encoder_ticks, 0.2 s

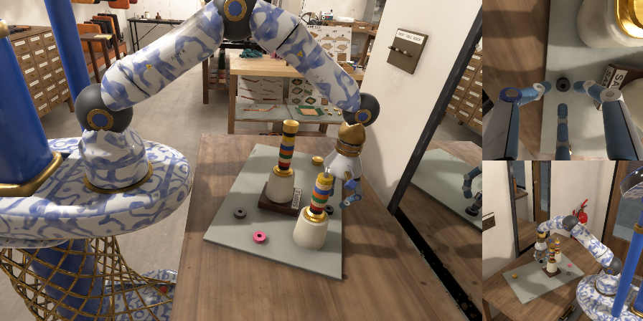R joints -11 49 -21 81 19 54 -154, 608 -19 918, -1 0 -100, -76 65 1, 41, tips 0 -29 146, 24 14 147, -25 14 147. Torso joints 578. Base. Camera 323 -561 1382, 6 84 -54, 100 -3 6
1925,2605,1815,2967,2268,2663,290,41,0,-29,146,24,14,147,-25,14,147,578,0,0,2048

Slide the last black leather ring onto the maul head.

1925,2605,1816,2969,2269,2658,289,41,0,-29,146,25,14,147,-24,14,147,578,0,0,2048
